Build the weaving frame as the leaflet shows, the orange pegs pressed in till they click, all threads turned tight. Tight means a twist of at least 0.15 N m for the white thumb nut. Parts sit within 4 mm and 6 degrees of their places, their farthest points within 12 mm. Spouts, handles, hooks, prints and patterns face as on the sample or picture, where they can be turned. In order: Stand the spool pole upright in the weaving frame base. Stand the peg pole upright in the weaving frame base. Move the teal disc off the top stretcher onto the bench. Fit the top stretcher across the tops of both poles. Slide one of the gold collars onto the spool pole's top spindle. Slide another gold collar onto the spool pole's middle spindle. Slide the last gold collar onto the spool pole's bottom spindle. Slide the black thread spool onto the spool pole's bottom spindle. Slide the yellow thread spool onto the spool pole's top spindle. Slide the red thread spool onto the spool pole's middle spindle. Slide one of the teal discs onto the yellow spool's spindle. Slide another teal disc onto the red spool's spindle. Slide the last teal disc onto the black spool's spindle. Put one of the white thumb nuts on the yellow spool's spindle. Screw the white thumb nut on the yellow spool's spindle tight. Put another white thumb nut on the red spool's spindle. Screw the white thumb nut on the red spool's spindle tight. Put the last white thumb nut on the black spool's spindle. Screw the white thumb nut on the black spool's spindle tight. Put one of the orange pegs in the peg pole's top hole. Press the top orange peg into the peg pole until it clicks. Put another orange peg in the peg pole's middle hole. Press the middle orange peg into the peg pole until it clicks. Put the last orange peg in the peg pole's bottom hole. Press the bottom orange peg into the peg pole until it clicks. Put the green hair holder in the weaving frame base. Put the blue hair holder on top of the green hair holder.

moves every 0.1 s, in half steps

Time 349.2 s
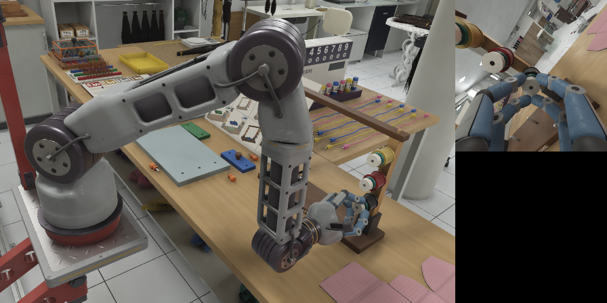C530 R585631420581500558535580451014t520486645i518516646m482507642r482493642e519537387

Rt499500499i500499499m500501499r500500499
Rt499498499i500501499m500502500r500498500
Rt499492501i500507500m500510502r500490502
Rt499488501i500510500m500514503r500486503
Rt498487501i500510500m500513503r500487503
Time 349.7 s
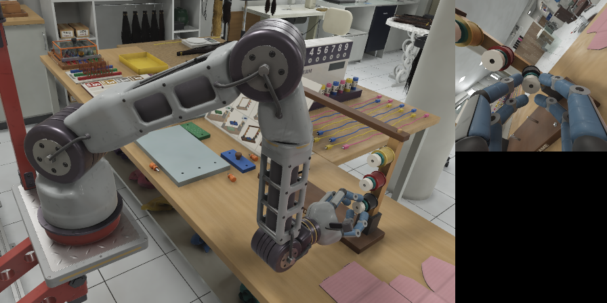C530 R585631420581501558535580451027t519478645i518522646m482515644r482485643e519537387

Rt499495501i500505500m500509502r500491503
Rt500501501i500501501m500505502r500495502
Rm500503501r500497501
Ri500498500
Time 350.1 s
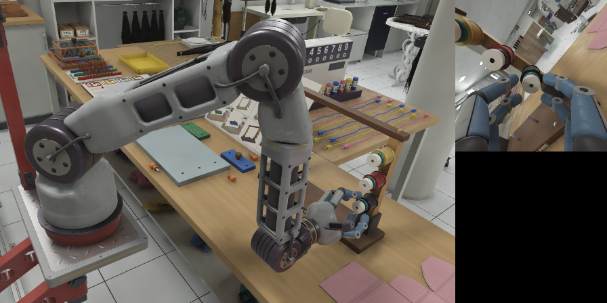C530 R585631420581501558535580451036t519474647i518526647m482524646r482476646e519537387

hold
Ri500499500
Rr500499500
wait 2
R496500498
R493500495
R485500489
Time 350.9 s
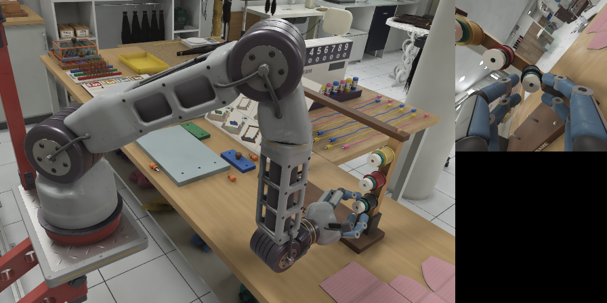C530 R584631420581501558535580451034t519475647i518525647m482524646r482475646e519537386

R477500482
R473500480
R475500483
R481500488
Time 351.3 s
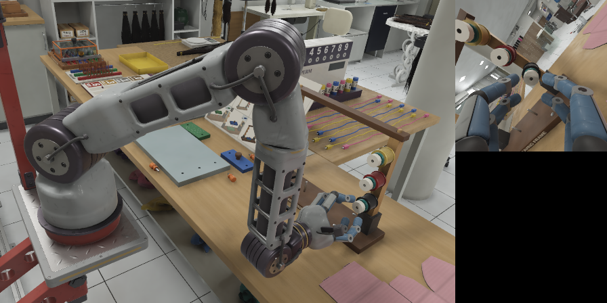C530 R579631416581500558535580451034t519475647i518525647m482524646r482475646e518537382

R490500492
hold
hold
hold
R497500501496500500500t500503500i500496500m500497500r500503500
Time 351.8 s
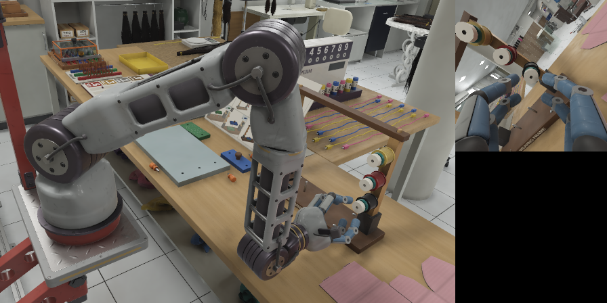C530 R578631415581500558535580451034t519475647i518525647m482524646r482475646e517537381

R496502505488502497500t500505500i500495500m500496500r500504500
R489502511471502492500t500505500i500495500m500496500r500504500
R484502517455502488500t500504500i500496500m500496500r500504500
R481498520443500485500t500504499i500493498m500494499r500506499
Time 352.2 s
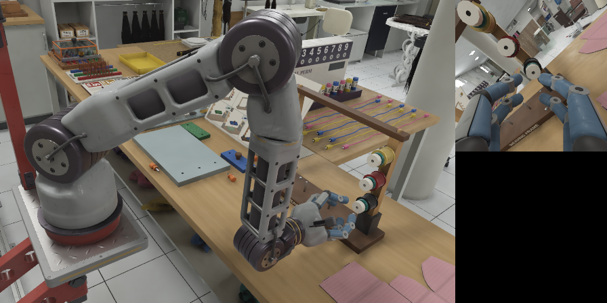C530 R575632417582508556538567436024t519480647i518520647m482520646r482479646e515532384

R480502522439498486500t500513495i500480492m500481493r500519493
R478500523437496485500t499500500i500501500m500500501r500501500
R478502523435494484500t500497502i500506502r500496502
R478502523437490485500i500510504
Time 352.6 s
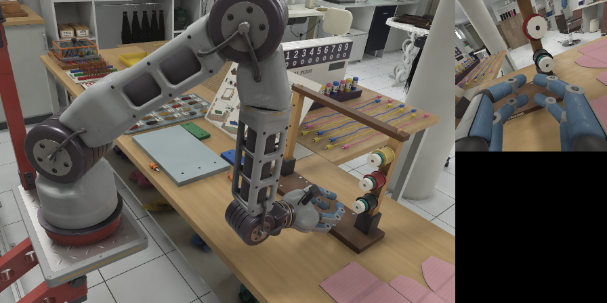C530 R571632422583523551546526415014t518484646i518514645m482515646r482486645e510524392

R479502524436486487500m500504501
R479502524436484487500t500499500
R478502523439482486500
R478502521439480486500
